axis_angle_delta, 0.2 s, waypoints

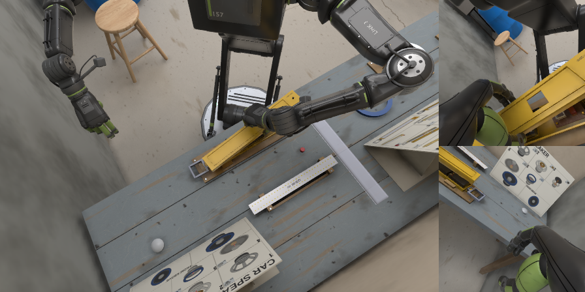R 461 -333 156, -1 0 -100, 71 70 0, 42, tips 15 18 124, 23 75 125, 6 75 125, -10 41 66, -21 39 60. L 321 131 80, 3 -1 -100, 61 79 1, 51, tips 14 -14 124, 24 -80 125, 6 -80 125, -10 -43 56, -22 -42 51. Base. Camera 743 180 951, -34 -17 -93, -25 96 -8

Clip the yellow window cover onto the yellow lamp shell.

right position: 0.0 0.0 0.0; thumb: 0.0 0.0 0.0; index: 0.0 0.0 0.0; ring: 0.0 0.0 0.0; little: 0.0 0.0 0.0
left position: -0.9 0.3 -0.4; rotation: 0.01 0.01 -1.00 6.0; gripper: 3.6; thumb: 0.1 -1.8 -0.3; index: -0.1 0.9 -0.1; middle: 0.0 1.0 -0.2; ring: 0.0 0.0 0.0; little: 0.1 0.0 0.1
base: 0.0 0.0 0.0
